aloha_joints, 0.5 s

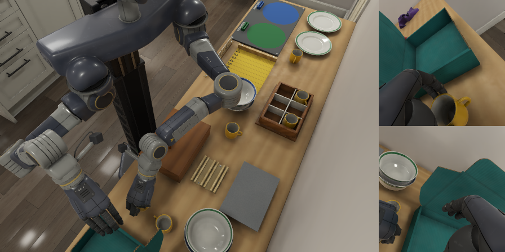R joints 89 76 -46 112 81 -100 13, 377 -403 1128, 0 0 -100, 100 0 0, 96, tips 15 -12 123, 21 106 124, 4 106 125, -13 107 122, -28 104 102. L joints -24 86 -96 67 70 -49 30, 365 -307 947, 1 0 -100, -36 93 0, 49, tips 15 -14 124, 24 -78 125, 6 -78 125, -10 -42 57, -22 -41 52. Torso joints 588. Base. Camera 690 -391 1877, -38 38 -84, 70 72 0
[-0.421, 1.499, -1.667, 1.166, 1.228, -0.864, 0.517, 0.51, 0.015, -0.014, 0.124, 0.024, -0.078, 0.125, 0.006, -0.078, 0.125, -0.010, -0.042, 0.057, -0.022, -0.041, 0.052, 1.562, 1.322, -0.798, 1.958, 1.422, -1.749, 0.218, 1.00, 0.015, -0.012, 0.123, 0.021, 0.106, 0.124, 0.004, 0.106, 0.125, -0.013, 0.107, 0.122, -0.028, 0.104, 0.102, 0.588, 0.000, 0.000, 0.000]

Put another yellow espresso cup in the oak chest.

[-0.021, 1.640, -1.607, 1.593, 1.268, -0.985, 0.637, 0.35, 0.016, -0.028, 0.122, 0.023, -0.068, 0.124, 0.006, -0.070, 0.124, -0.011, -0.043, 0.056, -0.021, -0.041, 0.051, 1.564, 1.316, -0.802, 1.961, 1.418, -1.747, 0.215, 1.00, 0.015, -0.012, 0.123, 0.021, 0.106, 0.124, 0.004, 0.106, 0.125, -0.013, 0.107, 0.122, -0.028, 0.104, 0.102, 0.590, 0.000, 0.000, 0.000]
